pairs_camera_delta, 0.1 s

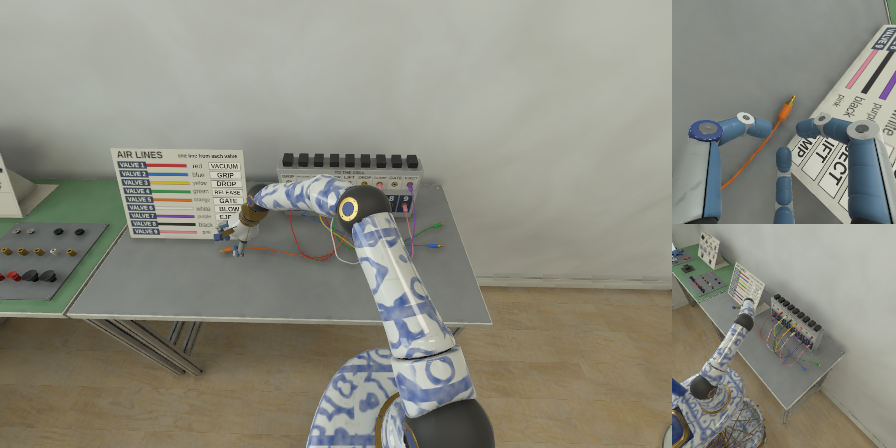R -326 59 872, -54 50 68, -26 -86 43, 30, tips 0 -23 133, 20 12 133, -20 11 133. Base. Head 0 48. Camera 1594, 0 -67 -74

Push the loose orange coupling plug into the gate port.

position x=-22 y=+9 z=+15 rotation rx=+0.2 ry=+0.0 rz=+0.1 grip=+1 thumb thumb_x=+0 thumb_y=+0 thumb_z=+0 index index_x=+1 index_y=+0 index_z=+0 middle middle_x=+0 middle_y=+0 middle_z=+0 | base forward=+0 left=+0 turn_left=+0.0
